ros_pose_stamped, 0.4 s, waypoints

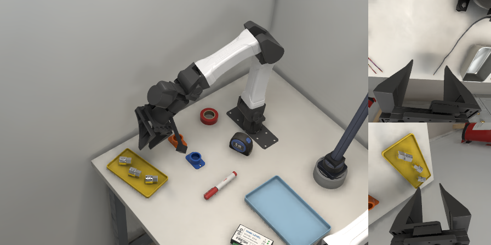R 455 -353 136, 58 -28 -76, 80 6 59, 45. L 398 299 125, 0 4 -100, 9 100 4, 75. Camera 1090 588 1591, -41 -50 -76, -79 61 3
right_pose: {position: {x: 0.4554, y: -0.3531, z: 0.1360}, orientation: {x: 0.676, y: 0.652, z: 0.119, w: 0.322}}
right_gripper: {position: 0.0450}
left_pose: {position: {x: 0.3984, y: 0.2994, z: 0.1252}, orientation: {x: 0.043, y: 0.999, z: 0.020, w: 0.001}}
left_gripper: {position: 0.0750}

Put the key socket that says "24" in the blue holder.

right_pose: {position: {x: 0.4873, y: -0.3581, z: 0.1244}, orientation: {x: 0.562, y: 0.735, z: -0.056, w: 0.376}}
right_gripper: {position: 0.0400}
